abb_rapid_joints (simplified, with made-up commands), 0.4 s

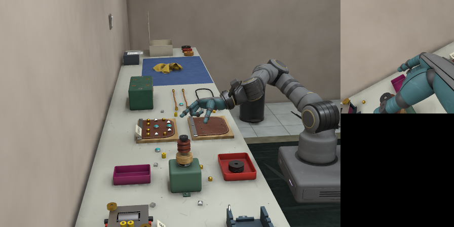R joints 67 68 113 132 54 -60 -28, 509 149 226, 56 72 -41, 79 -62 0, 55, tips 13 -6 104, 13 85 105, 5 37 62. Torso joints 457. Base. Camera 530 1331 691, 4 -93 -35, -100 -3 -4
MoveAbsJ [66.8,68.5,112.6,132.1,53.6,-60.0,-28.1], v10, fine, tool0;
g_MoveTo 54.7;
Set_thumb [12.9,-6.5,104.5];
Set_index [12.9,84.7,105.2];
Set_middle [5.2,36.9,62.4];
Set_torso [456.8];
Set_base [0.0,0.0,0.0];

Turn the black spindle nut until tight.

MoveAbsJ [71.7,68.5,119.4,133.1,60.8,-60.2,-32.7], v100, fine, tool0;
g_MoveTo 54.4;
Set_thumb [13.2,-6.1,104.5];
Set_index [13.0,84.8,105.7];
Set_middle [5.2,36.8,61.7];
